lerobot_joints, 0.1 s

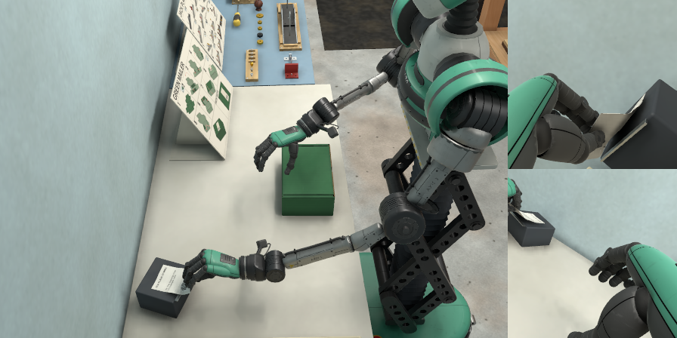R joints 0 29 -38 116 -4 -37 45, 430 -21 971, 33 34 -88, 88 21 42, 72, tips 15 4 124, 21 90 125, 4 91 126, -12 91 121, -27 93 108. L joints 22 14 -9 49 8 19 -8, 657 308 910, 78 18 -60, -63 23 -74, 0, tips 15 -41 124, 21 -52 126, 4 -51 125, -12 -47 121, -27 -48 109. Torso joints 424. Base. Camera 455 1145 2085, 2 -72 -69, -100 1 -4
{"right_j1.pos": 0.3, "right_j2.pos": 28.7, "right_j3.pos": -37.9, "right_j4.pos": 115.8, "right_j5.pos": -3.9, "right_j6.pos": -37.4, "right_j7.pos": 44.8, "right_grip.pos": 75, "right_thumb_x.pos": 14.6, "right_thumb_y.pos": 3.6, "right_thumb_z.pos": 124.3, "right_index_x.pos": 21.2, "right_index_y.pos": 90.5, "right_index_z.pos": 125.2, "right_middle_x.pos": 3.8, "right_middle_y.pos": 90.6, "right_middle_z.pos": 125.6, "right_ring_x.pos": -12.5, "right_ring_y.pos": 91.2, "right_ring_z.pos": 121.4, "right_little_x.pos": -27.3, "right_little_y.pos": 92.5, "right_little_z.pos": 108.0, "left_j1.pos": 21.8, "left_j2.pos": 13.9, "left_j3.pos": -8.6, "left_j4.pos": 48.6, "left_j5.pos": 8.2, "left_j6.pos": 18.8, "left_j7.pos": -8.4, "left_grip.pos": 0, "left_thumb_x.pos": 15.4, "left_thumb_y.pos": -41.1, "left_thumb_z.pos": 123.7, "left_index_x.pos": 21.0, "left_index_y.pos": -51.8, "left_index_z.pos": 125.7, "left_middle_x.pos": 4.4, "left_middle_y.pos": -51.1, "left_middle_z.pos": 125.0, "left_ring_x.pos": -12.2, "left_ring_y.pos": -47.0, "left_ring_z.pos": 120.7, "left_little_x.pos": -27.3, "left_little_y.pos": -48.4, "left_little_z.pos": 109.4, "t1.pos": 423.5, "forward.pos": 0.0, "left.pos": 0.0, "turn_left.pos": 0.0}

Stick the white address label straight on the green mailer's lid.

{"right_j1.pos": 0.4, "right_j2.pos": 28.7, "right_j3.pos": -37.9, "right_j4.pos": 115.7, "right_j5.pos": -3.9, "right_j6.pos": -37.4, "right_j7.pos": 44.8, "right_grip.pos": 75, "right_thumb_x.pos": 14.5, "right_thumb_y.pos": 3.8, "right_thumb_z.pos": 124.3, "right_index_x.pos": 21.2, "right_index_y.pos": 90.3, "right_index_z.pos": 125.2, "right_middle_x.pos": 3.8, "right_middle_y.pos": 90.0, "right_middle_z.pos": 125.6, "right_ring_x.pos": -12.3, "right_ring_y.pos": 90.6, "right_ring_z.pos": 121.9, "right_little_x.pos": -27.1, "right_little_y.pos": 92.4, "right_little_z.pos": 107.8, "left_j1.pos": 19.7, "left_j2.pos": 13.8, "left_j3.pos": -7.1, "left_j4.pos": 52.7, "left_j5.pos": 8.6, "left_j6.pos": 18.9, "left_j7.pos": -8.8, "left_grip.pos": 0, "left_thumb_x.pos": 15.6, "left_thumb_y.pos": -50.0, "left_thumb_z.pos": 120.7, "left_index_x.pos": 20.0, "left_index_y.pos": -43.0, "left_index_z.pos": 122.7, "left_middle_x.pos": 4.4, "left_middle_y.pos": -47.6, "left_middle_z.pos": 123.8, "left_ring_x.pos": -12.1, "left_ring_y.pos": -46.5, "left_ring_z.pos": 120.5, "left_little_x.pos": -27.3, "left_little_y.pos": -48.4, "left_little_z.pos": 109.4, "t1.pos": 423.5, "forward.pos": -0.1, "left.pos": 0.0, "turn_left.pos": 0.0}
